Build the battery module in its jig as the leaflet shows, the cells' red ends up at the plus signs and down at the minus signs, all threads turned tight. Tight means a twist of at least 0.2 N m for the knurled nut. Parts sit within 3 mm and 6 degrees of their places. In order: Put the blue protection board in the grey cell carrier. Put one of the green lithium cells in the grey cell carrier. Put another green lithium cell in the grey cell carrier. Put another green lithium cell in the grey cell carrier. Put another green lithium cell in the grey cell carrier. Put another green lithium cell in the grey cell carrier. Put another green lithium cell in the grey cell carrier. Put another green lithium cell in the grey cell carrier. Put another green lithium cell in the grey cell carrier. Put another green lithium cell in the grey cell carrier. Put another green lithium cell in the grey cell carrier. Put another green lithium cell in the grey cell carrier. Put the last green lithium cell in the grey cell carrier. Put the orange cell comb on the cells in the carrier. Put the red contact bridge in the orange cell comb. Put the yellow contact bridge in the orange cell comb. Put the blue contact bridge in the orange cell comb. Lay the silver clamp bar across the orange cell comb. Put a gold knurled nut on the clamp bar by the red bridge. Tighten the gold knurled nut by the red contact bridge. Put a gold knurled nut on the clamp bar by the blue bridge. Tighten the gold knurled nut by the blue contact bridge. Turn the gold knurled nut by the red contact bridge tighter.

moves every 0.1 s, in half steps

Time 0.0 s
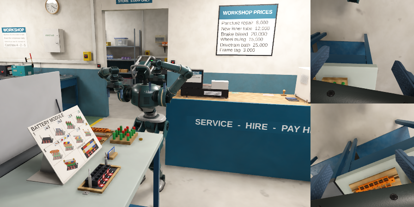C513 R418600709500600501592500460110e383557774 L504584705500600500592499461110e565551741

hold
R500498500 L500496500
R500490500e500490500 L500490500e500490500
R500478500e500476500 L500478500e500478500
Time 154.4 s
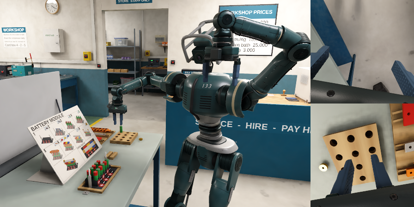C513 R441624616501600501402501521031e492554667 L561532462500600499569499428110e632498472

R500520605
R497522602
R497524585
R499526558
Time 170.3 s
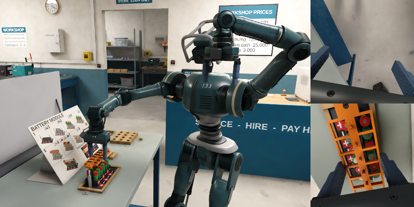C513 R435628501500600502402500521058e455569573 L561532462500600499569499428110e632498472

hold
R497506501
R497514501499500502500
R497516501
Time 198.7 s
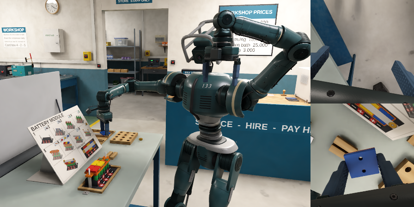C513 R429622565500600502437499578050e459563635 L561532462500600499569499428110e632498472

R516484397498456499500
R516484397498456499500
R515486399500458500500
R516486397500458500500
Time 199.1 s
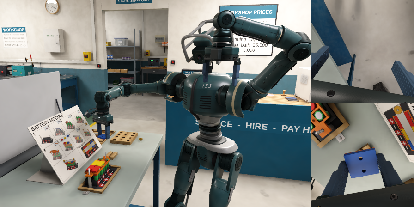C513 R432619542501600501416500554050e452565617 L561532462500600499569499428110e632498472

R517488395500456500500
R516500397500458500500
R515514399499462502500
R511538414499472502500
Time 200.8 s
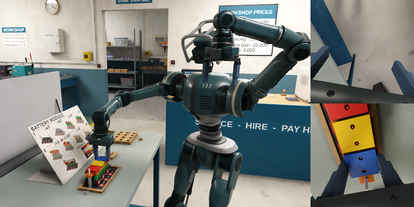C513 R437636513500600501402500520050e452574585 L561532462500600499569499428110e632498472

hold
R500502500500500500510
R500502500500500500508
hold
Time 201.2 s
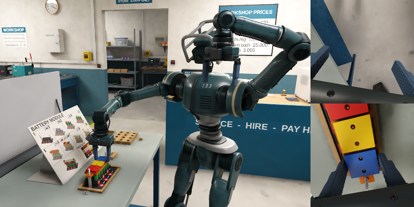C513 R437636513500600501402500520058e452574585 L561532462500600499569499428110e632498472

hold
R500496500
R499484502
R499472508
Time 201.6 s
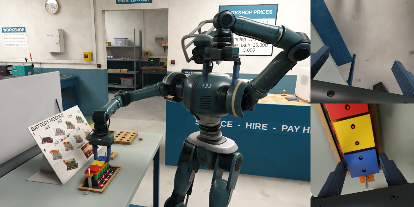C513 R437635513500600501402500520058e452574586 L561532462500600499569499428110e632498472

R499472532500496500500e491478535
R499480559500490500482
R499490587500478500500
R497496604500468500500
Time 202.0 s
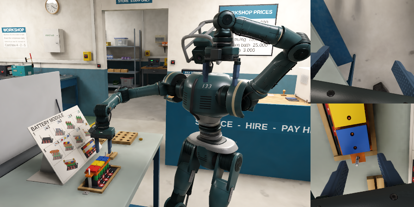C513 R437631525500600501401500512047e451570598 L561532462500600499569499428110e632499472

R497500608500462500500
R498504606500458500500
R496506606501456498500
R489506607501456498500
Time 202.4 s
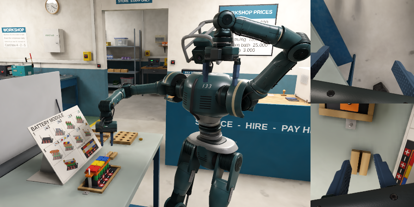C513 R436631548500600500402500481040e453567620 L561532462500600499569499428110e632499472

R484504608502456501500
R481504606502456501500
R475504604501456498500
R472506601501456498500
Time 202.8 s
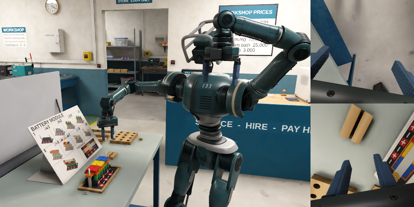C513 R432632571500600501413500451040e461563639 L561532462500600499569499428110e632499472

R466506600500456500500
R461506601502456501500
R458504598502458501500
R453504595500456500500
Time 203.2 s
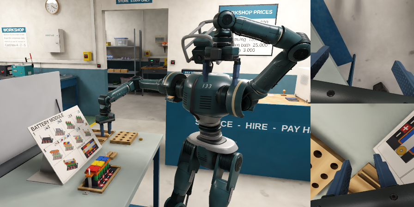C513 R424633593500600501433501426040e469559649 L561532462500600499569499428110e632499472

R447506593500456500500
R445506593502456501500
R444508590502456501500
R443510587502458501500
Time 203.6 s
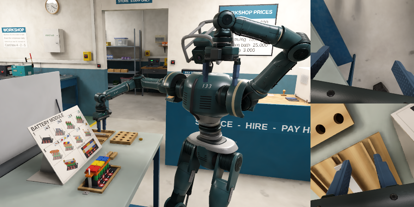C513 R412634613500600501460501408040e472558653 L561532462500600499569499428110e632499472

R443520587502464501500
R448528579500472500500
R461534556500482500500
R479534533
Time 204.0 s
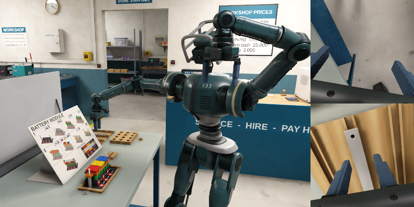C513 R402640629501600501480501402040e469560650 L561532462500600499569499428110e632499472

R491522512502498501500
hold
R500500500
hold
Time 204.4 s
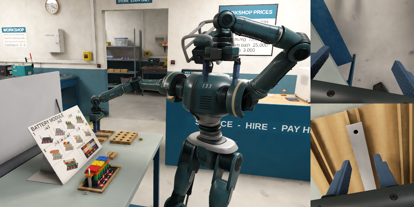C513 R401642631500600501481501402040e468561649 L561532462500600499569499428110e632499472

R500502500
R503514499
R503524499
R501528498
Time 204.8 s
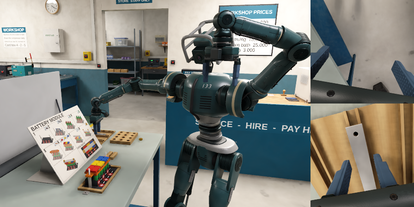C513 R401646631500600501481502402040e468562648 L561532462500600499569499428110e632499472

R500524500
R500514500
hold
hold
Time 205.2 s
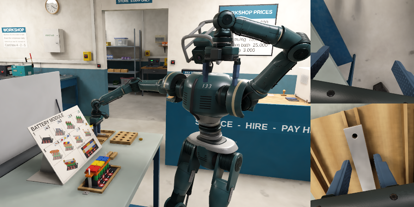C513 R401648631500600501481501402040e467563647 L561532462500600499569499428110e632499472

R500500500500500500460
hold
hold
hold
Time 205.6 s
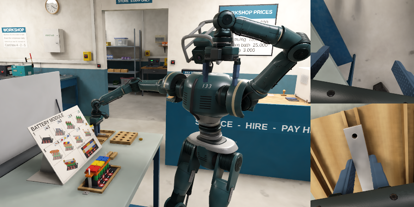C513 R401648631500600501481501402025e467563647 L561532462500600499569499428110e632499472

hold
hold
R511480498
R527462497
R556450494
